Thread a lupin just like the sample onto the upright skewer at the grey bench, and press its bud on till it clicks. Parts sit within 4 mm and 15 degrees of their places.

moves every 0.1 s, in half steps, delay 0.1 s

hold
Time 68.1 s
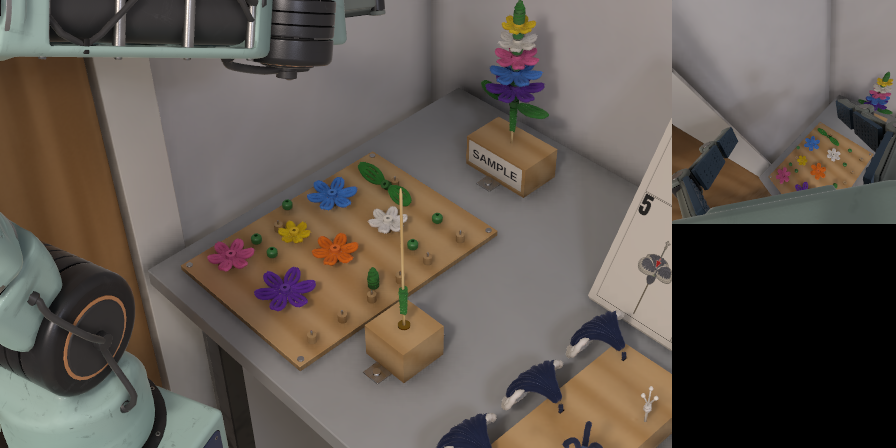C542 R483640486489547587599501512138e424579375

Re504502493
Re512506482
Re516508475
Re514506478
hold
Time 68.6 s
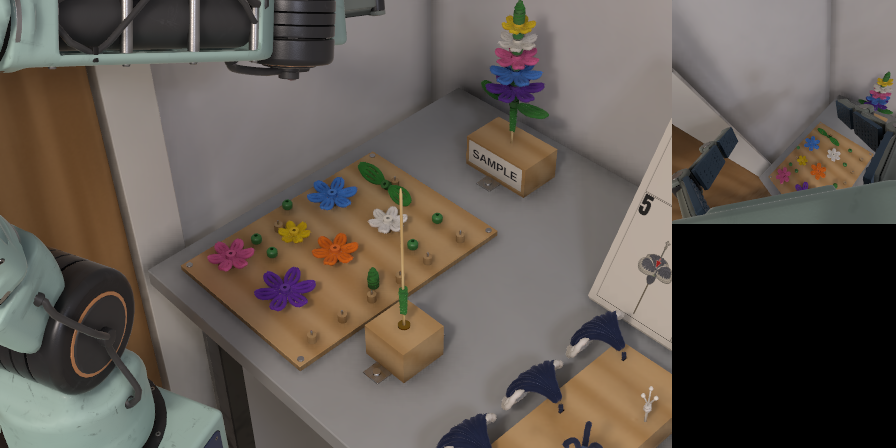C542 R483640486489547587599501512138e426580372

hold
hold
hold
B495498500
B485494500
B473490500
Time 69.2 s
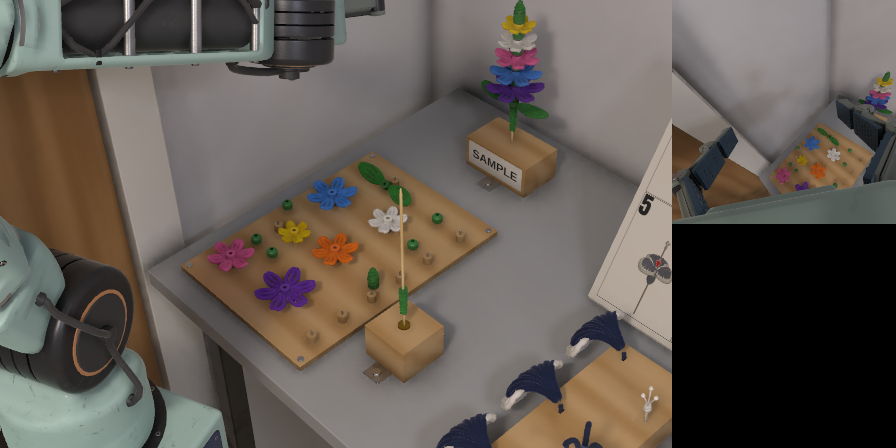C542 R483640486489548587599501512138e427581370

B462486500
B453483500
B446480499
B442479499
B441478500
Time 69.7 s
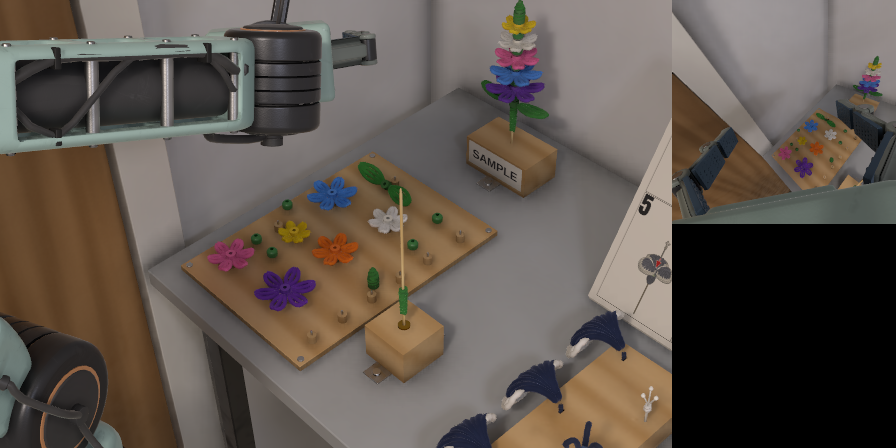C542 R481640463489548587599501512138e425580347

B442478500
B444480500
B450482500
B457484500
B466487499
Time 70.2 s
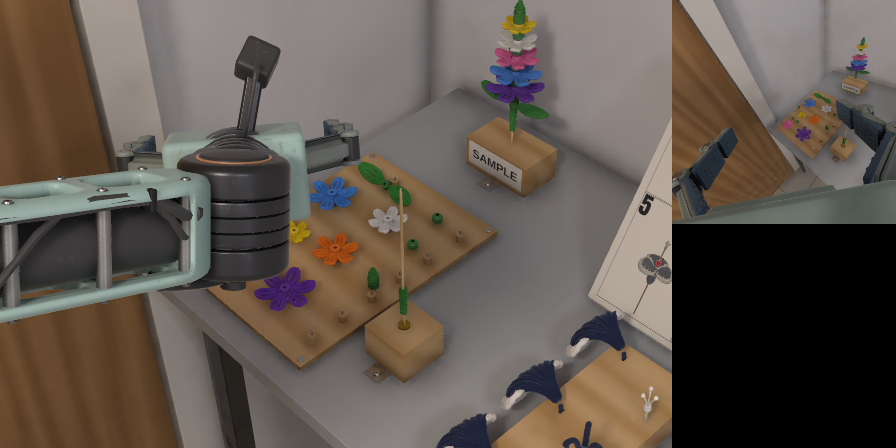C542 R477640429489547587599501512138e421581314

B477491499
B488496500
hold
hold
hold
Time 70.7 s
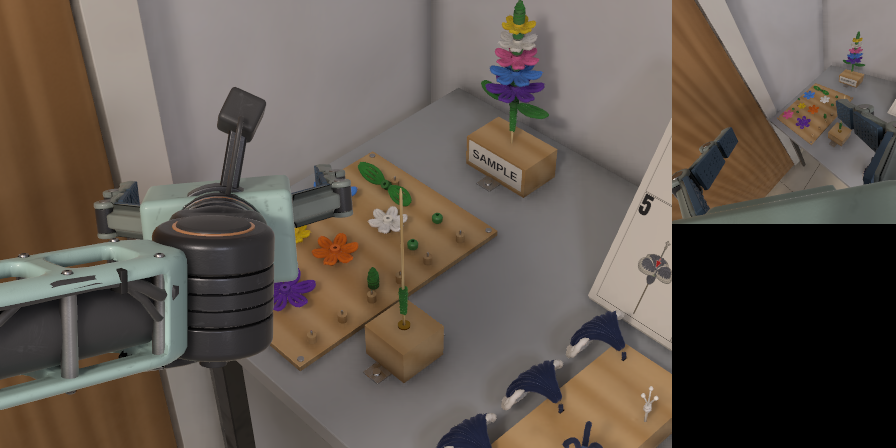C542 R476640418489547587599501512138e420581302

hold
hold
hold
R502502508501502503500
R505508529500504507500
R508520553500506512500e540482538
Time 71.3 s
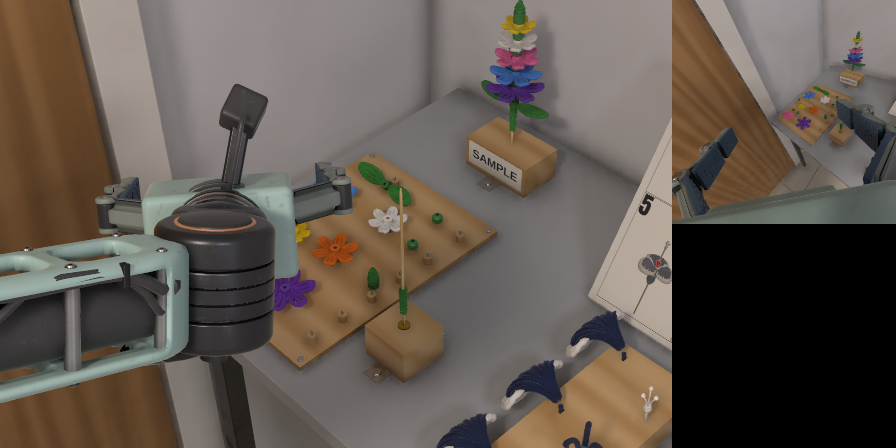C542 R477640419489547588599503511138e421580303

R511532571497510515500e552478555
R511542583495514518500e553476573
R507554588491516518500e547480585
R503562580489516514500e535486585
R500558567489516510500e522490576
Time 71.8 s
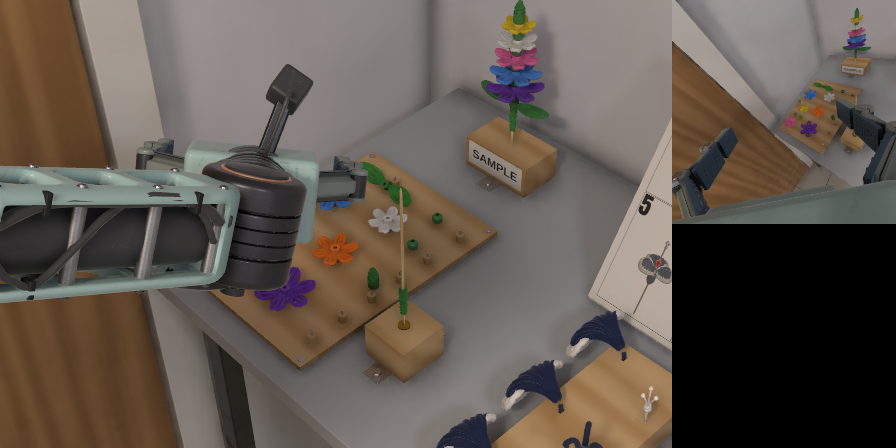C542 R479651441491551586598518500138e433574320

R497548548491514506500e511494560
R499532528493510503500e505498537
R501514510
hold
hold
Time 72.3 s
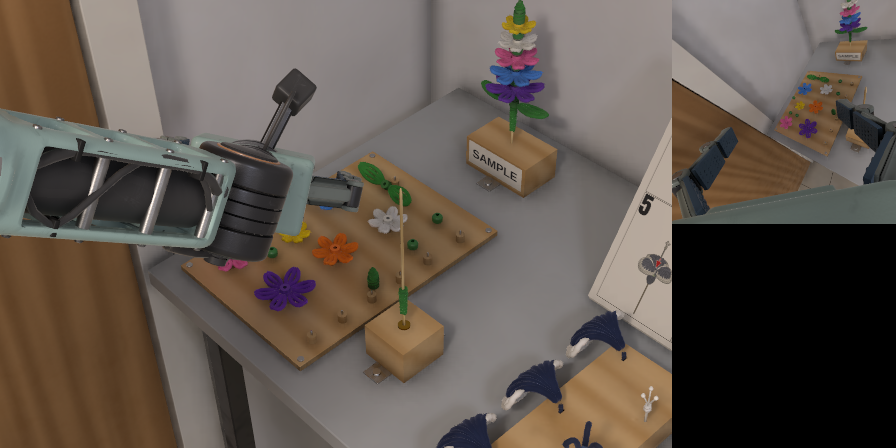C542 R479661450495556583597522490138e436573334

hold
hold
R501502503
R505504508498500496500
R512506518495502492500
R519510526493504488500
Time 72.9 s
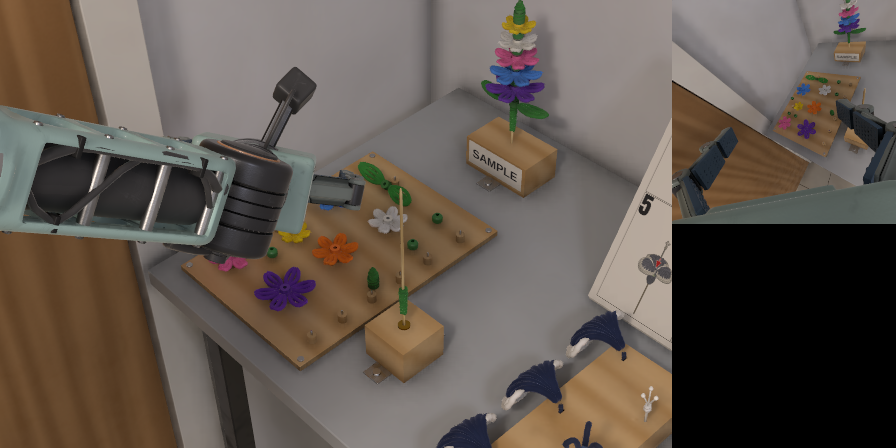C542 R480661451497556582597520490138e436573335

R525516535491504485500
R529518547489506481500
R534522558487508480500
R535526568486508477500e503510573
R533532578487508475500e508516579
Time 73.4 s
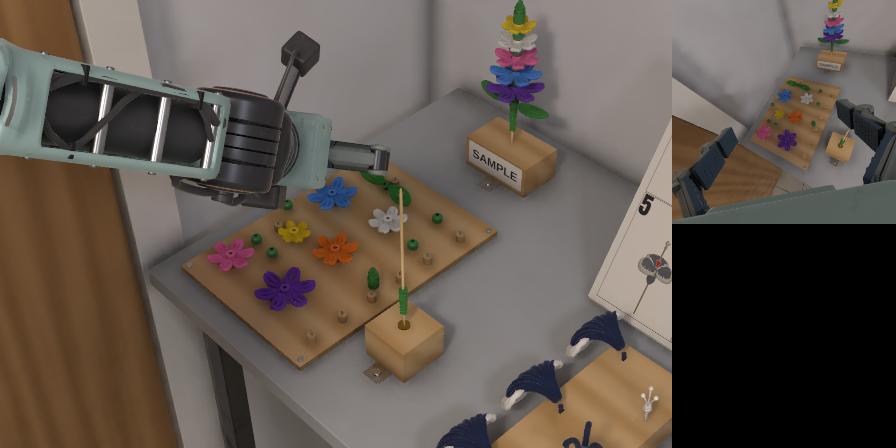C542 R487666463510564576599503484138e436573348

R530536586490508475500e514522585
R521538597494508477500e516528589
R516544601495510478500e521534592
R509548604498510482500e528542592
R504550605503510485500e536550588
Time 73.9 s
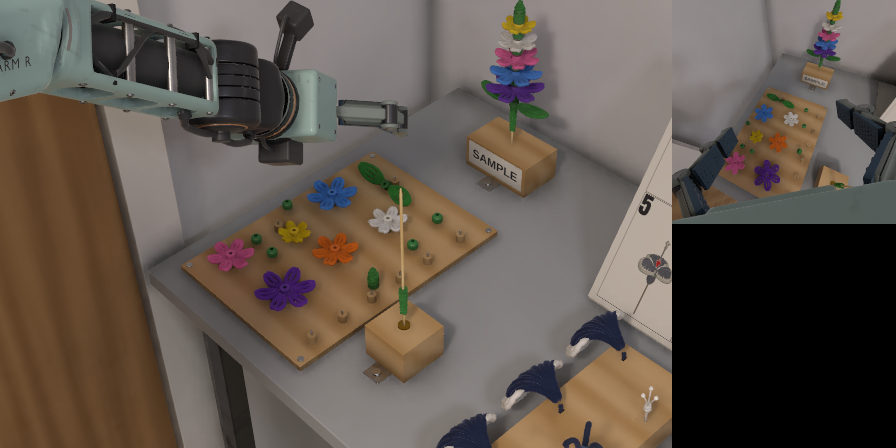C542 R493678489530566569595481477138e439580373

R500552603505514489500e541558584
R495552599509516494500e547564578
R496554588510518499500e552568570
R501552579511520502500e554572564
R505550565513522506500e555574555
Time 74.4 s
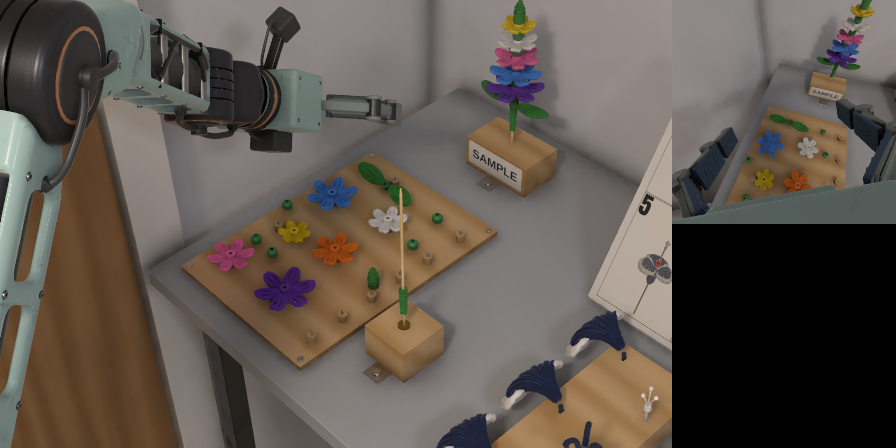C542 R493694514543561566590477462138e450597396

R511548553515524507500e553574546
R520544539513526509500e550572537
R525540528512526510500e545570529
R530536517512526510500e541564522
R531532508510526511500e537558517
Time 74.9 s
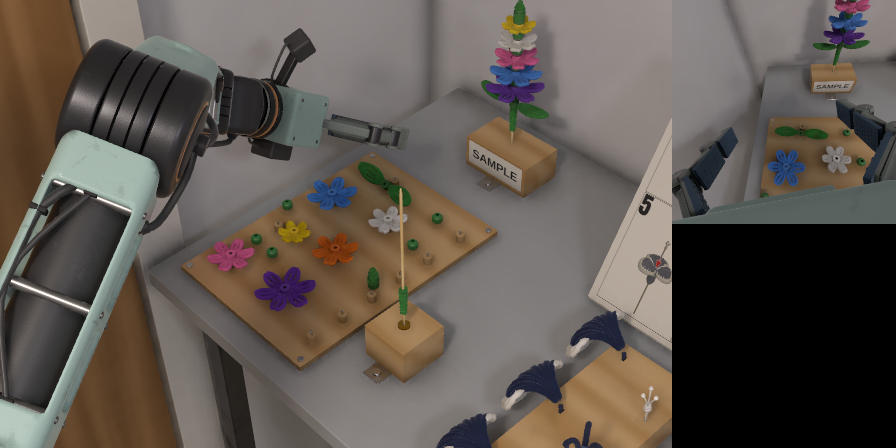C542 R498706525554558560579489440138e463617408

R529528502508524510500e532550513
R528526497506520509500e525540509
R525522495503516507500e520534506
R517514496502512504500e514526504
R508506498
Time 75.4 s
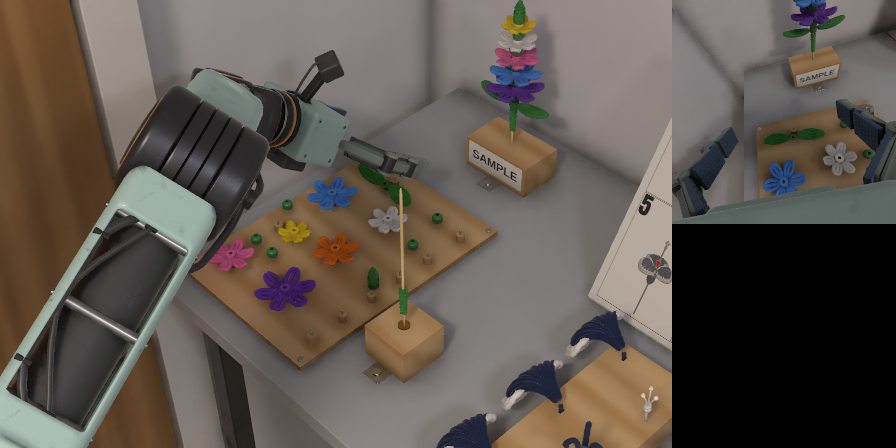C542 R505713525560560552566499425138e471630411

R504502498502502501500
hold
hold
R499500502
R499502502500500500480
R497506501501500498500
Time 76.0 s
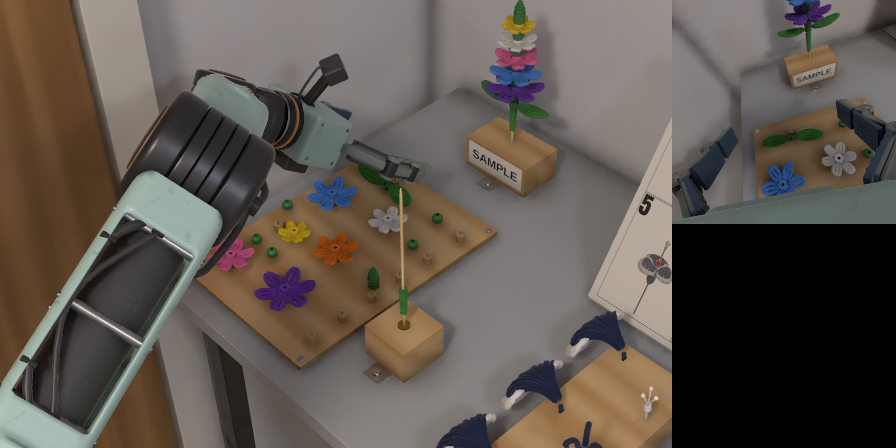C542 R506714525561560551564500423138e472631411

R497512498
R497528498501498498500
R498544499
R500548500
R500540500
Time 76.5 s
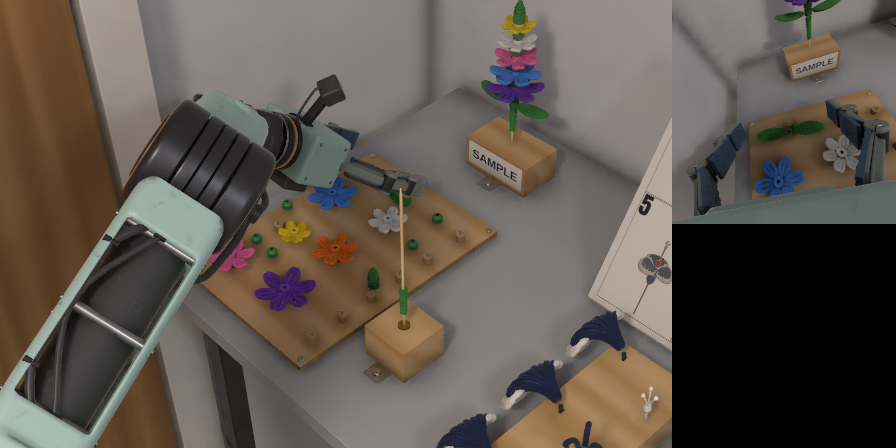C542 R505721525561559552565500424118e472634412

R500528500
R499516502
hold
R498502499
hold
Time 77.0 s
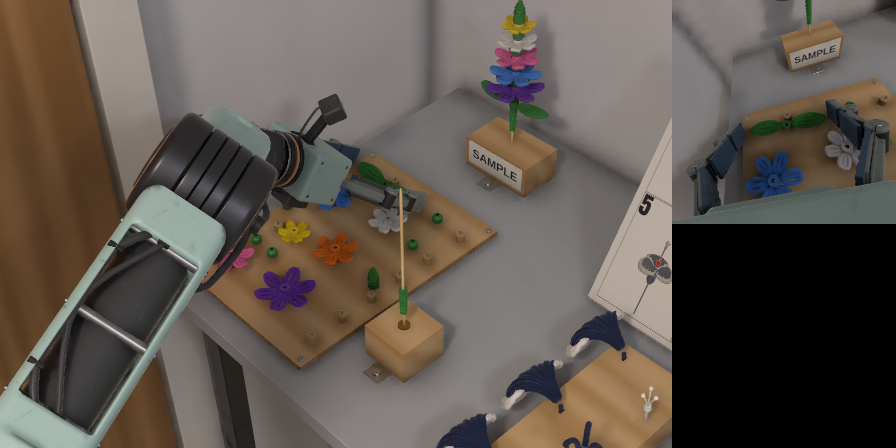C542 R505726525561559552565500424118e472638414

hold
R500500500500500500476
hold
hold
hold
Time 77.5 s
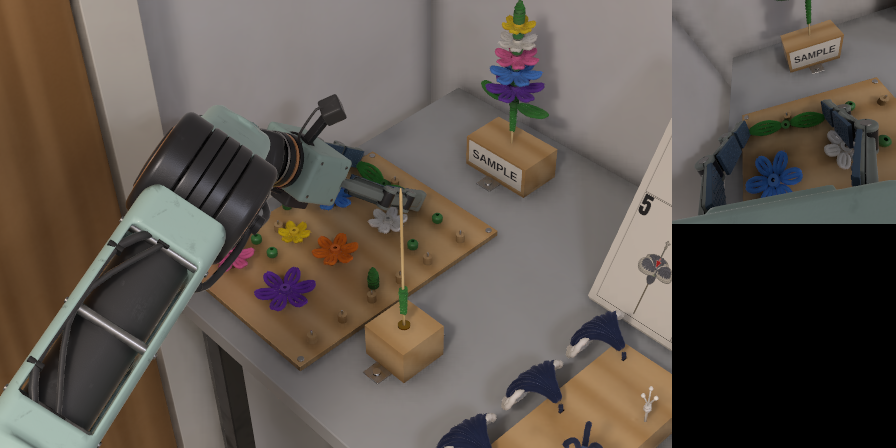C542 R505726525561559552565500424106e472638414

hold
hold
R503502499
hold
hold
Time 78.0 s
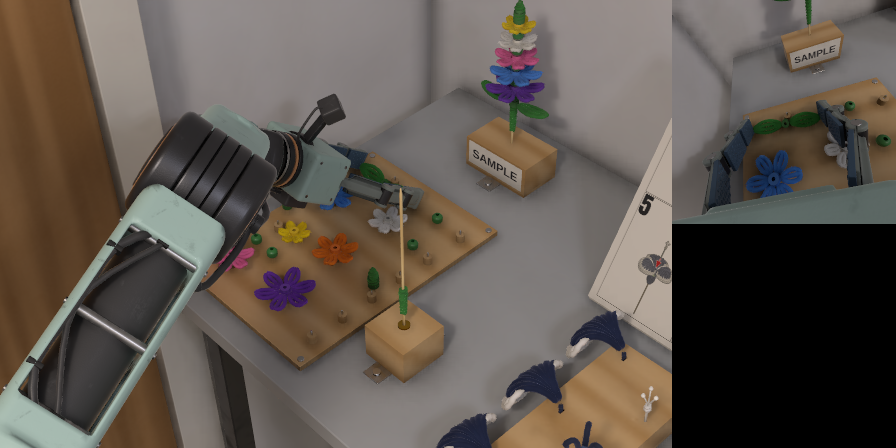C542 R505726525561559553565500424096e472638414

hold
hold
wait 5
R499500502
hold
hold
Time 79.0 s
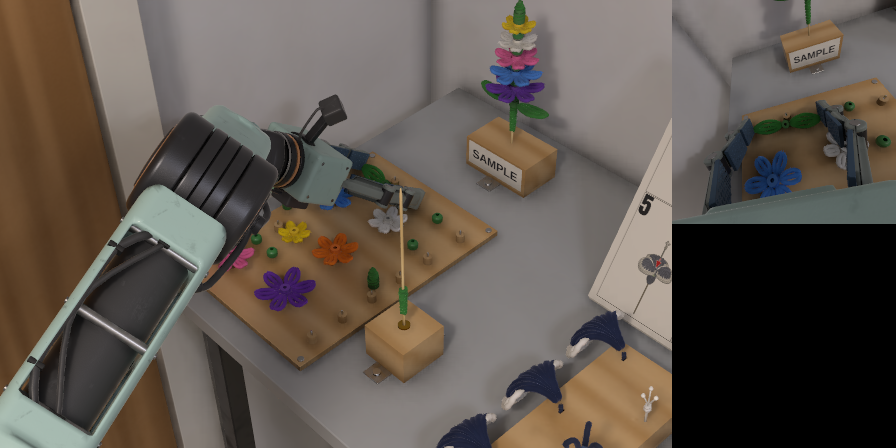C542 R505726525561559552565500424094e472638414

R499498502
R500494500
R500484500
R501474498
R498452489497500505500
R495428475493498507500
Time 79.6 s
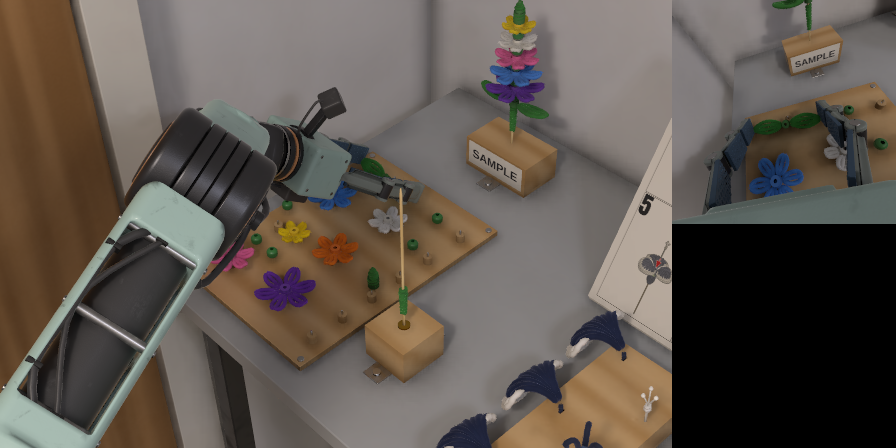C542 R505723525561559552565500424094e472636413

R490416453491498511500
R483420434489498514500
R479428422486496517500
R477432414485496519500
R477438411485496519500e520430418
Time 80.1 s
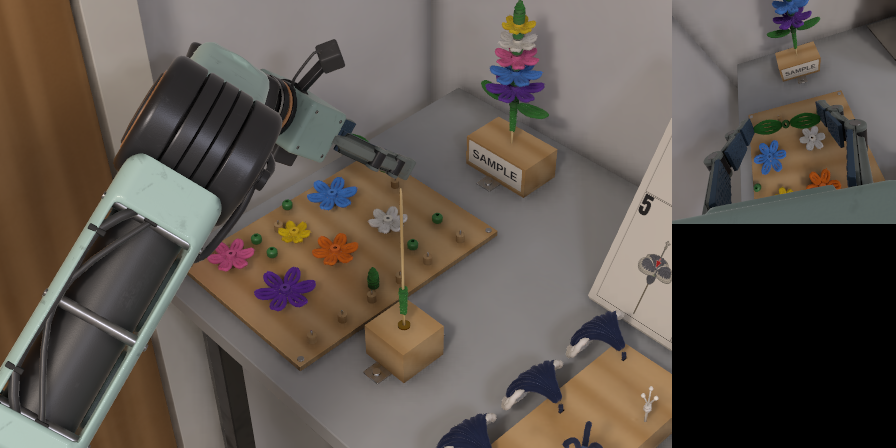C542 R501703511553569549567501426094e476615399

R475440410484496521500
R474442407484496521500
R474444407484496521500
R475448405483498522500
R481450404481498521500e510466418
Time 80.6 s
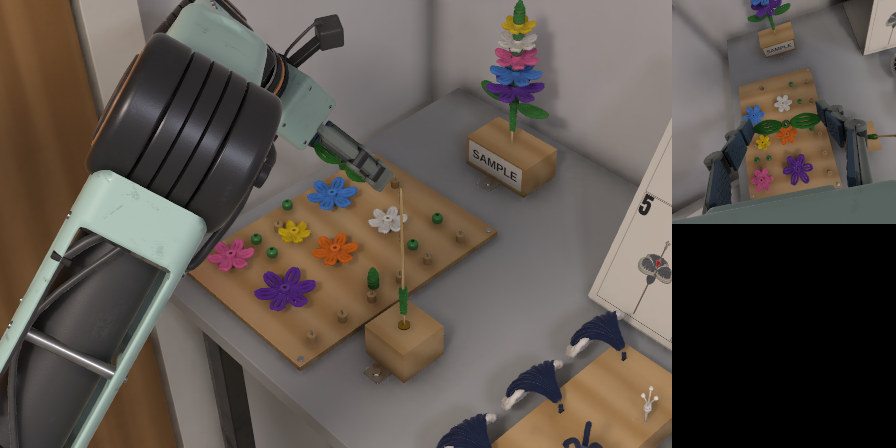C542 R494687486537583541570504429094e479597376

R489450403483496520500e511472417
R497454398484496521500e508476414
R509458398485496519500e508482414
R518462402486496517500e507490419
R524472415489498514500e509496432
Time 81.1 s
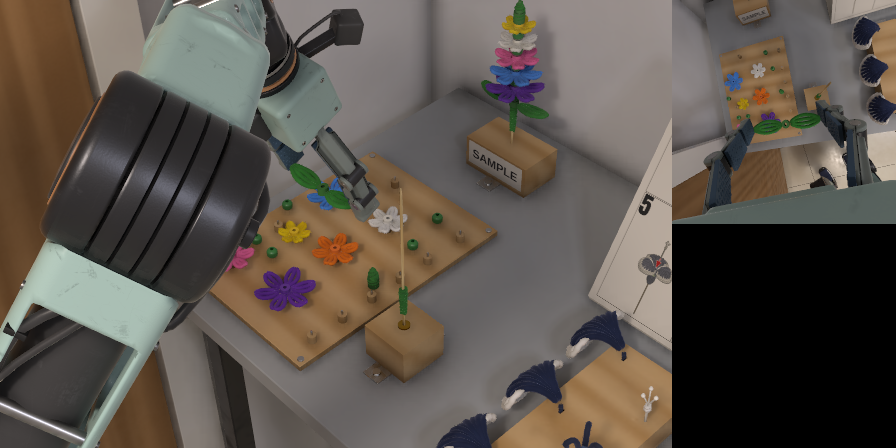C542 R492673460520593531571508430094e480588352

R524480434491498511500
R518486454
R514492471495500504500
R507496485
hold
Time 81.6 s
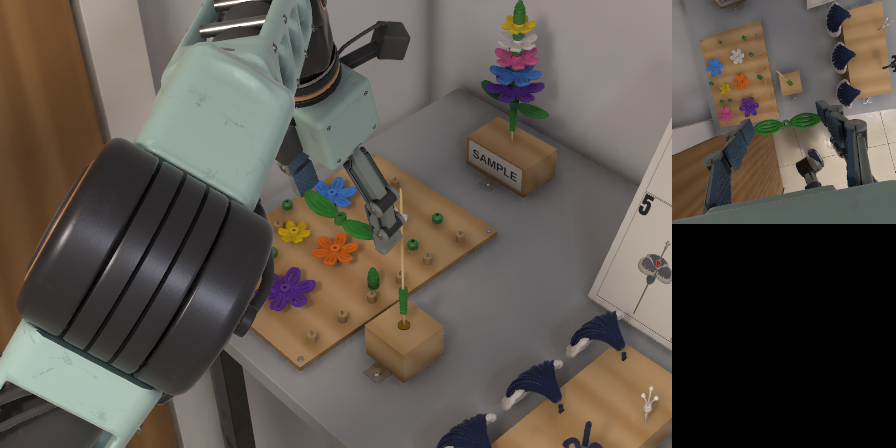C542 R497668443512596525572509431094e481588339

hold
R512500510
R525500524
R528502530
R526500529
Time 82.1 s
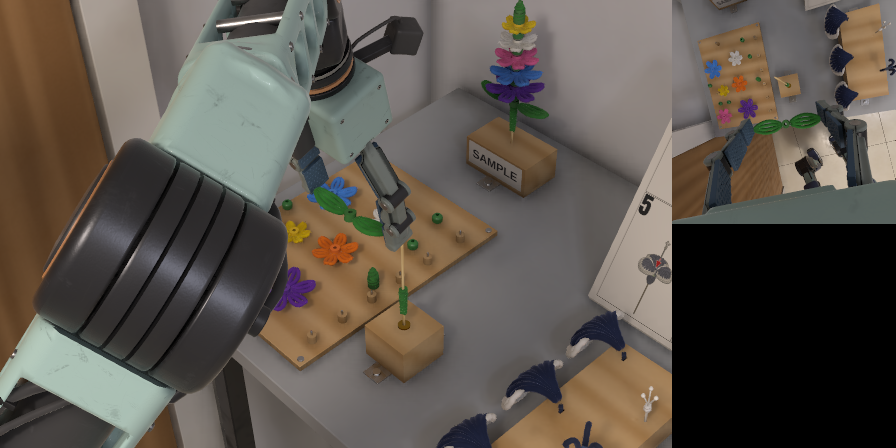C542 R500668445511596524572509431094e483589341

R528498527
R529500528
R526500529
R526498529
R523500524
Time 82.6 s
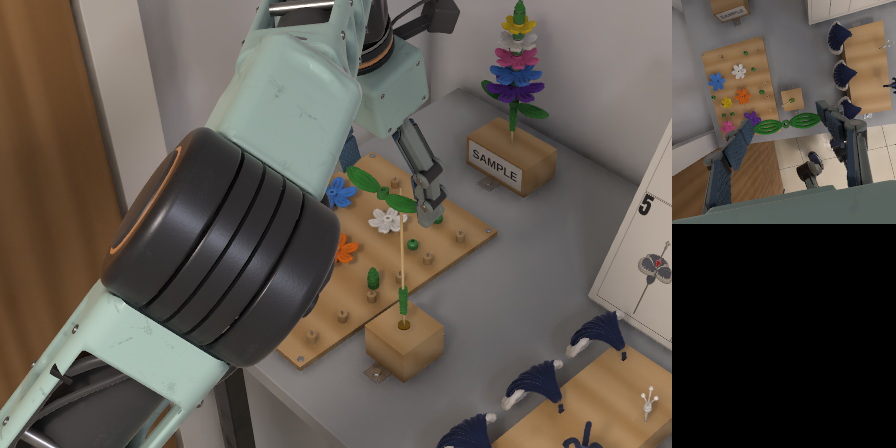C542 R508668453511596524572509431094e488594349

R515500517
R509502508
R503504502
R500506500
R500508500
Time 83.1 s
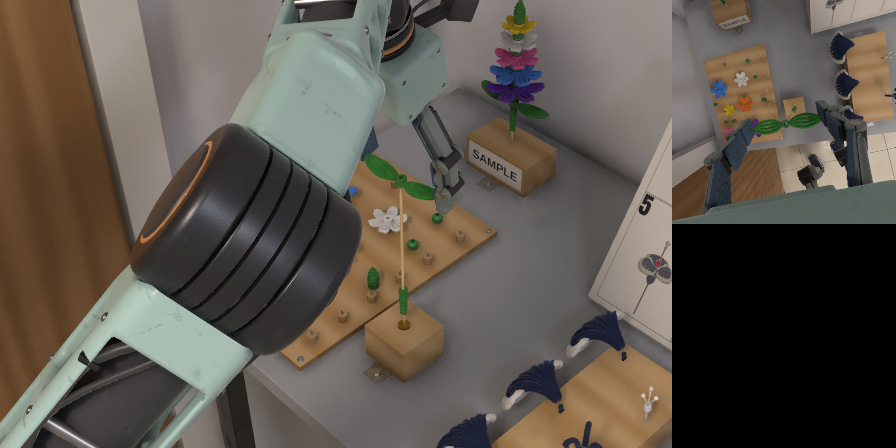C542 R511668457511596524572509431094e490597353

R500510500
R500512500
hold
hold
hold
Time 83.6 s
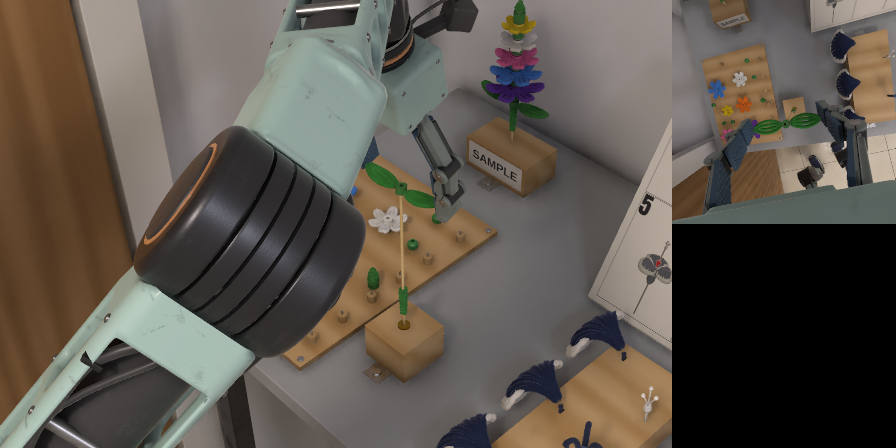C542 R511671457512596524572509431094e490597353

R498516499504500498500
R498534499505500496500
R499550497506500494500
R500560500509500494500
R498562499510502492500
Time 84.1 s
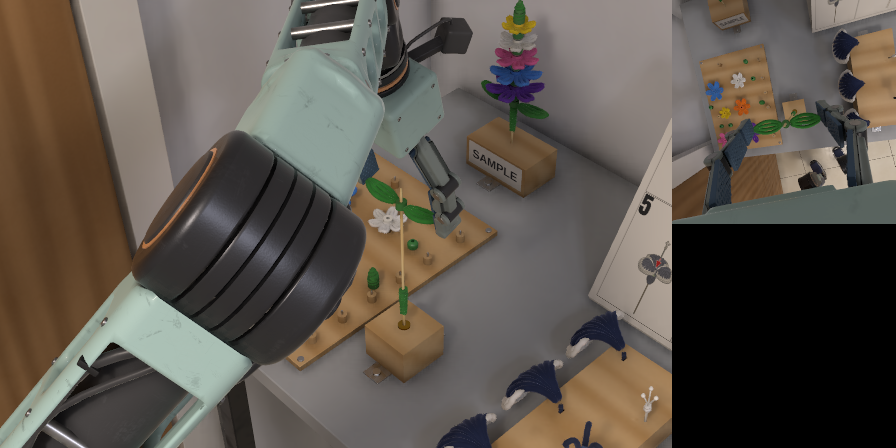C542 R511677457514595527572509431094e490597352

R499562497508502491500
R497562498508500491500
R498562499509500494500e504506505
R498552499
R500542500
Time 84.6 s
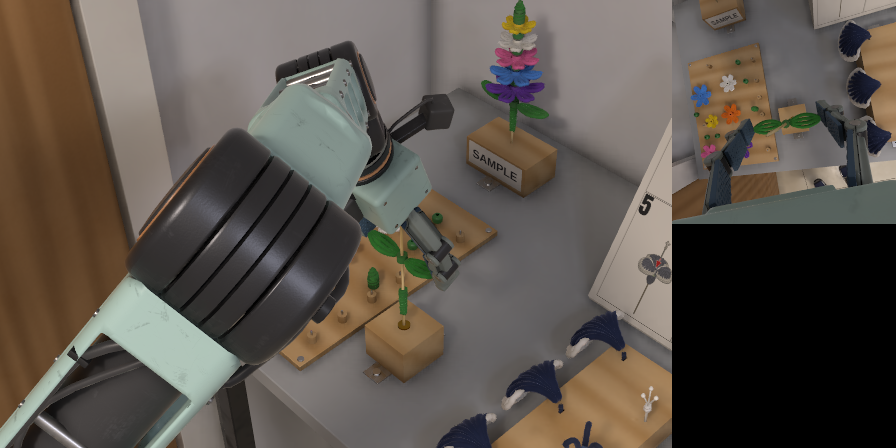C542 R511695457522591535572509431094e490597351

R500528500
R501516498
hold
hold
hold
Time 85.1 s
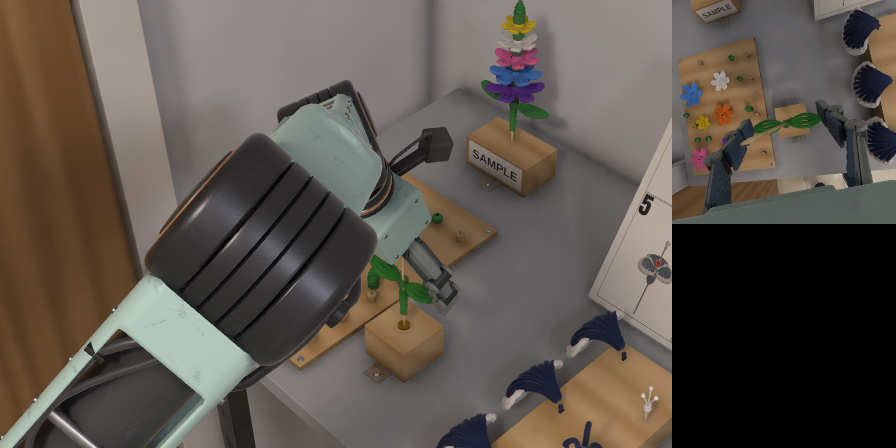C542 R511702457522591535572509431094e492598353

R500500500500500500525
hold
hold
hold
hold
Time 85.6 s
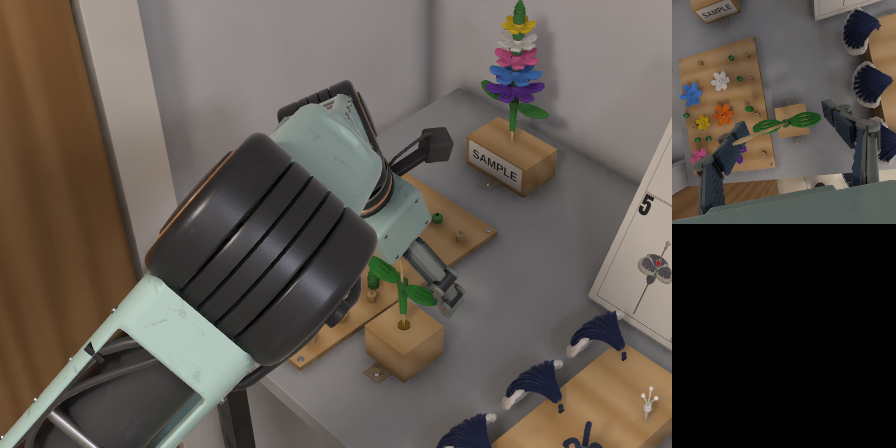C542 R511702457522591535572509431115e492598353

hold
hold
hold
R498498499
hold
R496488500
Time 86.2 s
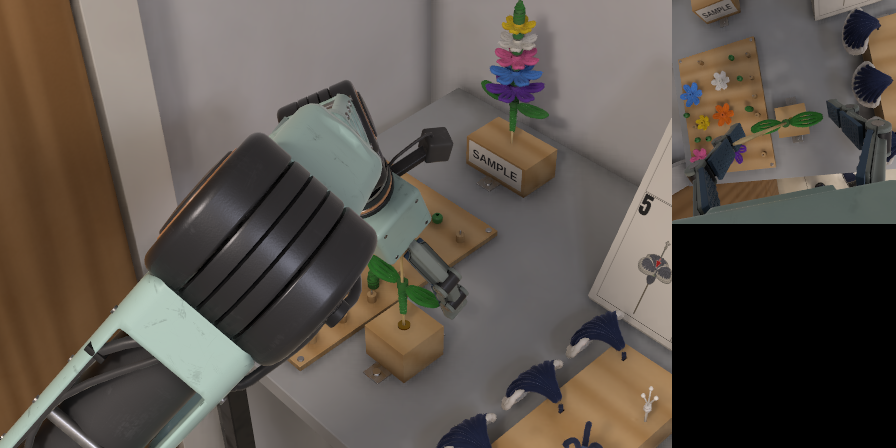C542 R511702457522591535572509431120e492598353

R493472503499500497500
R502456523502498494500
R520448558503496492500
R531452584504496493500
R531462596504496493500
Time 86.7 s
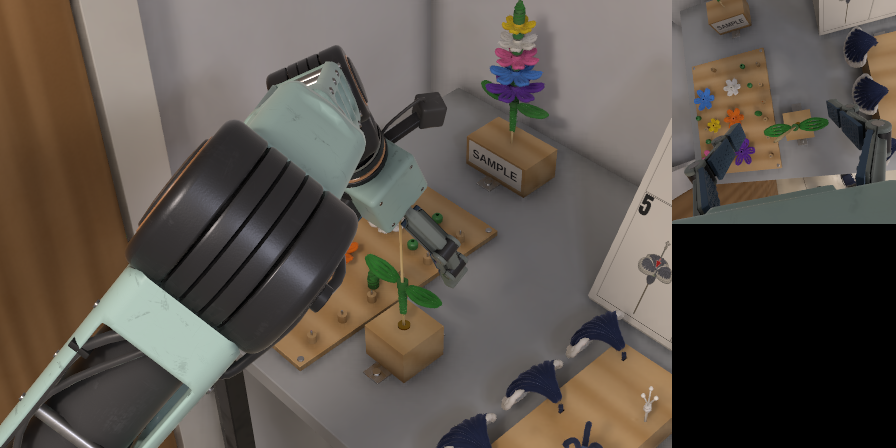C542 R512693462525590537573508432119e490597355

R521478600504496491500
R509504601505496489500
R502532599508496488500
R504556589508496488500
R509572578507496490500
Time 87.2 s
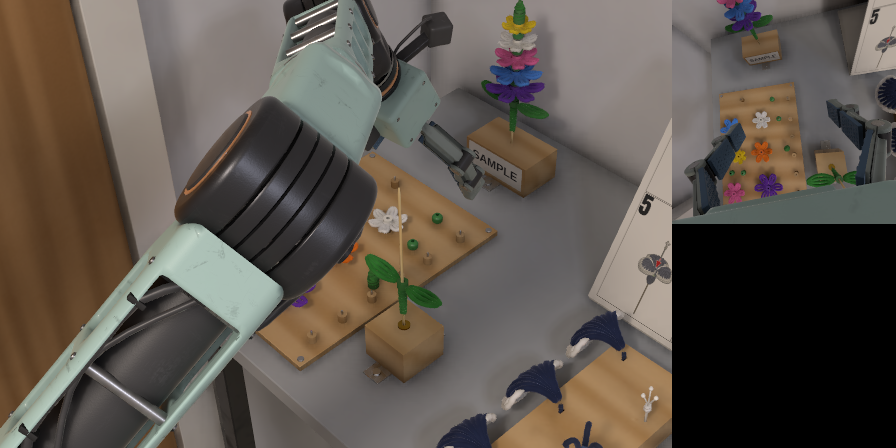C542 R517691489530587540576504435119e491608375

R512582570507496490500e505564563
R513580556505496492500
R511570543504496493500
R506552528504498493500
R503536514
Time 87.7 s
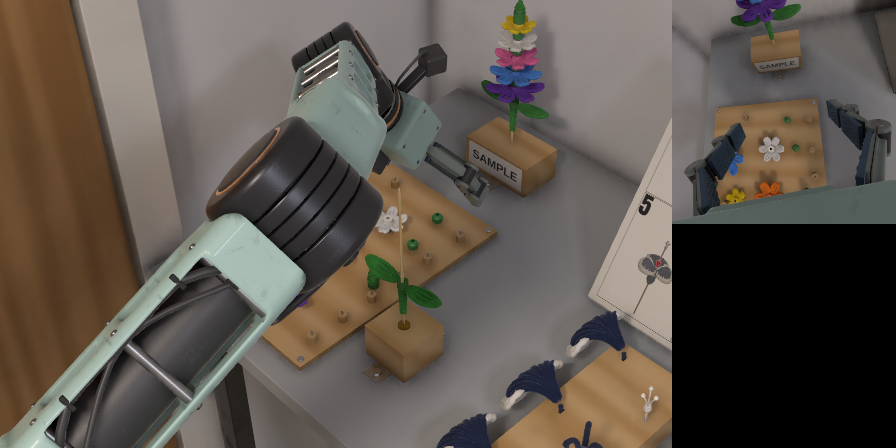C542 R520711506534583544579501438119e492624391

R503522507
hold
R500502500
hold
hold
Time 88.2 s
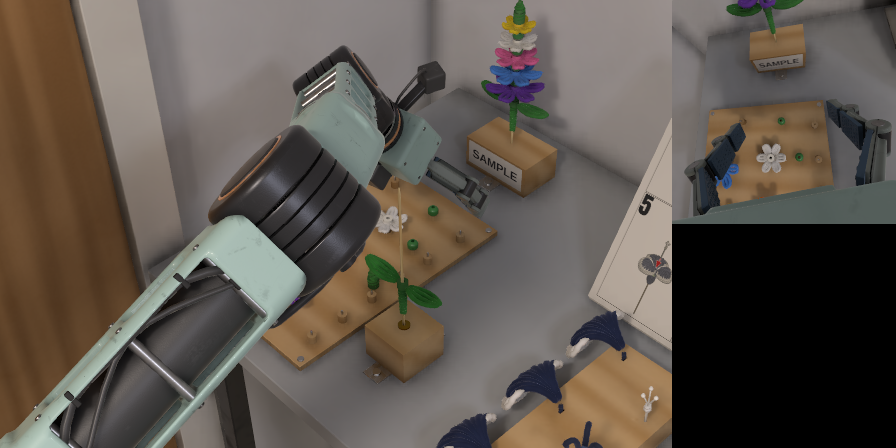C542 R520716508536582545579500438120e491627394

hold
R494500524500500500460
R486500548503500499460
R482504557503500499460
R487502549502500497460
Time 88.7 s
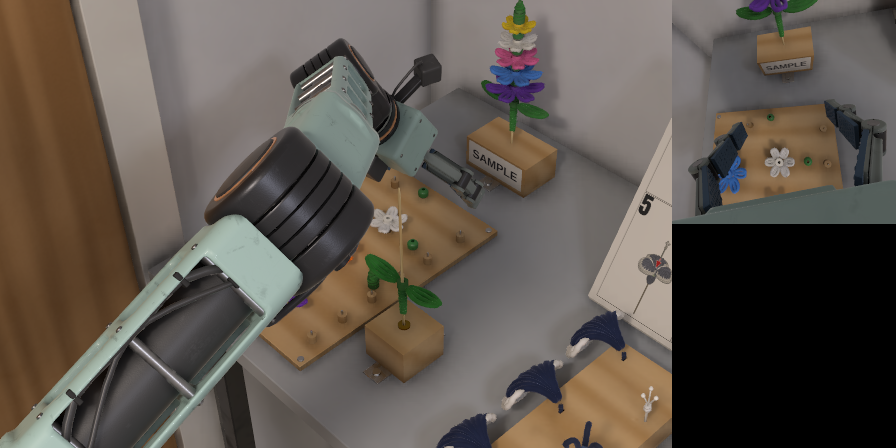C542 R519716513536581546579500438110e490630398

R491500532501498498460
R497500512501500498460
R503498499501500498460
R500500500500500500472
R500500500
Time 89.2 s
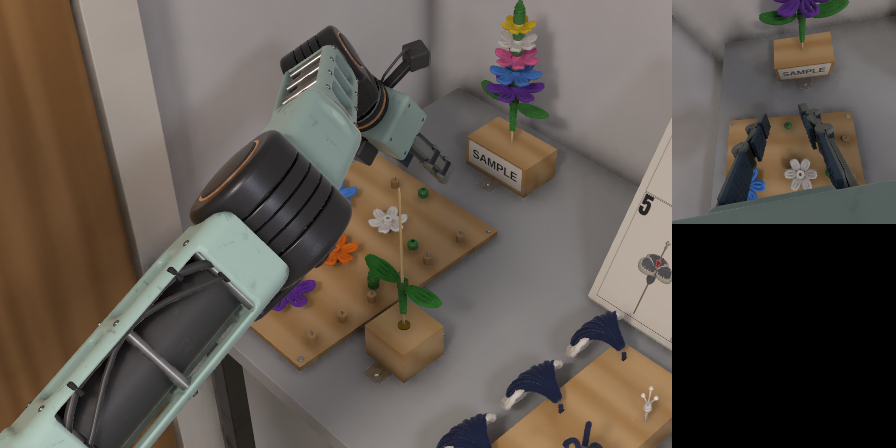C542 R517716520537581546579500438040e486635403

hold
hold
R498504499
R498512499
R498522499
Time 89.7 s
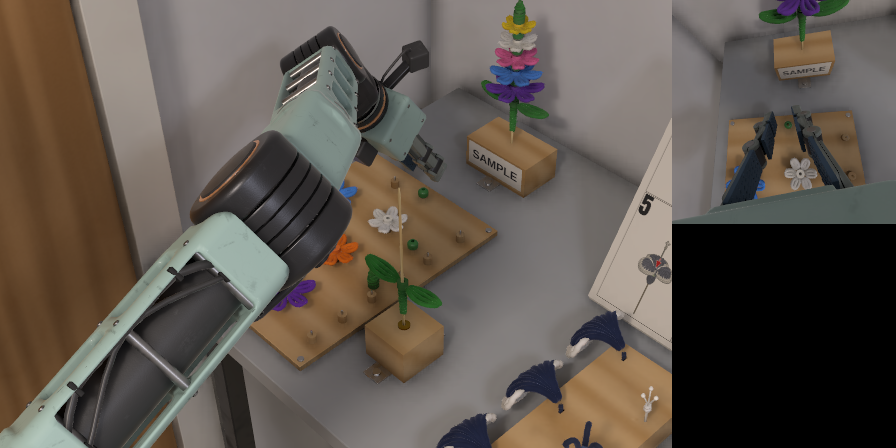C542 R517717520537581546579500438026e486635403

R498530499
R498530499
R500526500
R500518500
R500512500
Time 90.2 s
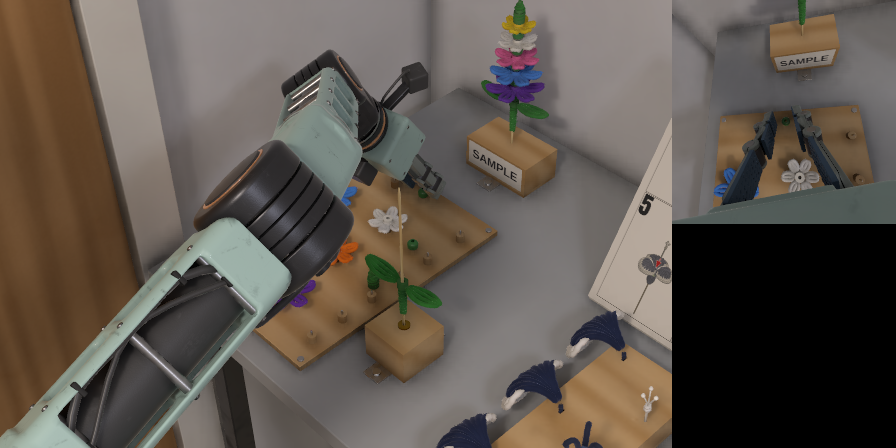C542 R517724520537581546579500438026e486638404

hold
hold
hold
R500500500500500500474
hold
hold
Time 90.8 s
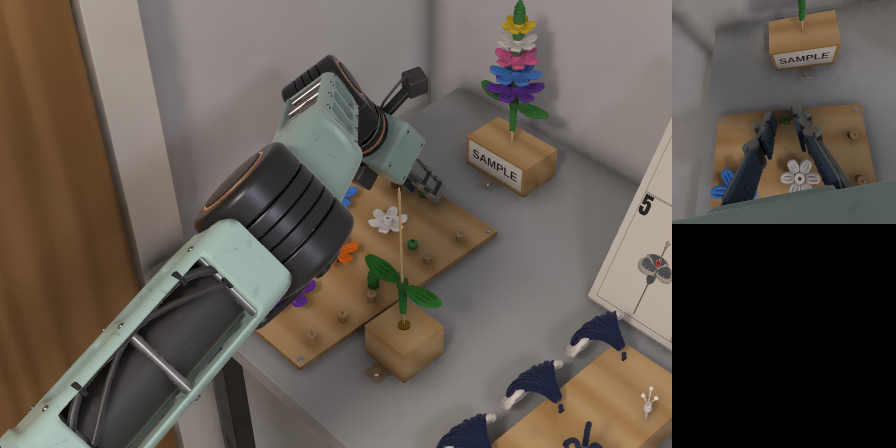C542 R517725520537581546579500438025e486639404

hold
hold
hold
R500492500
R500480500
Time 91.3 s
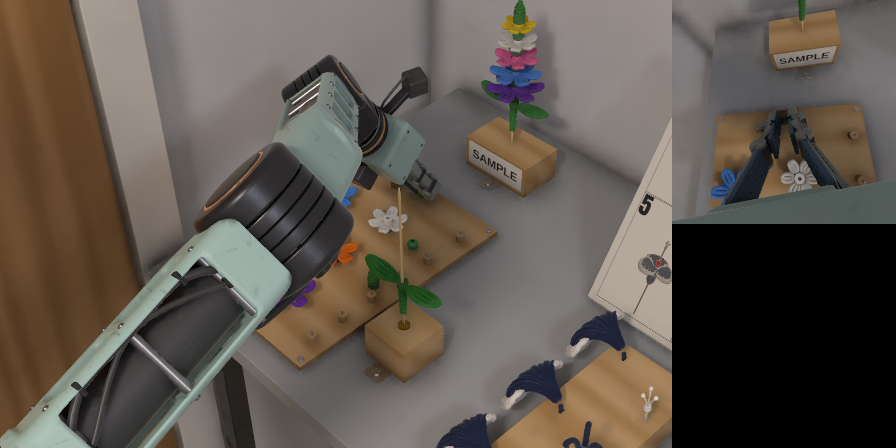C542 R517725520537581546579500438012e486639404

R499460494
R496440483
R493426467500502500500
R488424449
R483428434499502502500
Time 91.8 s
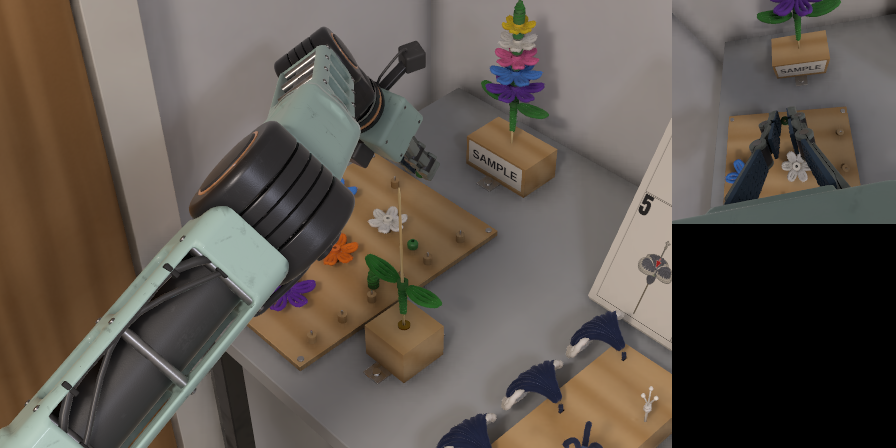C542 R516713516537580547578500438012e487629400

R481434426499504502500
R480438425
R478438424497504501500e492432435
R478440424497504501500
R476440423497504501500
